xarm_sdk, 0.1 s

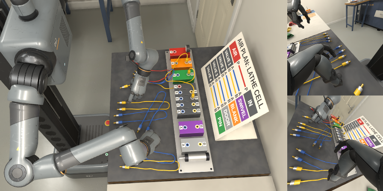R 435 -348 136, -1 0 -100, 57 82 0, 39, tips 17 9 116, 27 84 117, 6 44 75, -13 40 67. L 362 -43 63, -39 11 -91, 8 99 9, 39, tips 17 -9 116, 27 -84 117, 6 -44 75, -13 -40 66. Base. Camera 451 -737 1137, -2 54 -84, 100 -4 -5
right.set_servo_cartesian([435.3, -348.0, 135.9, -179.7, -0.5, 145.0])
right.set_gripper_position(342)
right.move_thumb(17.2, 8.9, 115.8)
right.move_index(27.2, 84.0, 116.9)
right.move_middle(5.6, 44.0, 74.6)
right.move_ring(-13.1, 40.1, 66.9)
left.set_servo_cartesian([362.1, -43.0, 63.1, 174.5, -23.5, 177.9])
left.set_gripper_position(343)
left.move_thumb(17.4, -8.6, 115.8)
left.move_index(27.2, -84.0, 117.0)
left.move_middle(5.6, -43.7, 74.6)
left.move_ring(-13.1, -40.4, 66.3)
base.move(0.0, 0.0, 0.0)

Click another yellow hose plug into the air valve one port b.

right.set_servo_cartesian([435.3, -348.1, 136.0, -179.7, -0.5, 145.0])
right.set_gripper_position(344)
right.move_thumb(17.0, 8.5, 116.2)
right.move_index(27.1, 83.6, 116.8)
right.move_middle(5.6, 44.0, 74.7)
right.move_ring(-13.1, 40.1, 67.2)
left.set_servo_cartesian([341.5, -40.5, 43.4, 173.8, -27.0, 177.2])
left.set_gripper_position(349)
left.move_thumb(17.3, -8.6, 115.8)
left.move_index(26.6, -83.6, 117.2)
left.move_middle(5.6, -43.7, 74.7)
left.move_ring(-13.2, -40.4, 66.4)
